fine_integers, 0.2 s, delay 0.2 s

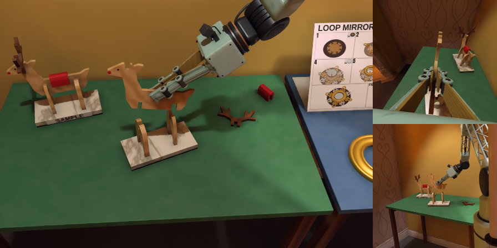R 736 -540 231, 82 15 -56, 10 -99 -12, 9. Camera 713 158 856, -5 -68 -73, -100 7 1
73632,-54014,23146,-26394,-473,-13895,876

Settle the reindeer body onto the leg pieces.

73944,-54060,23889,-25319,4566,-16281,38
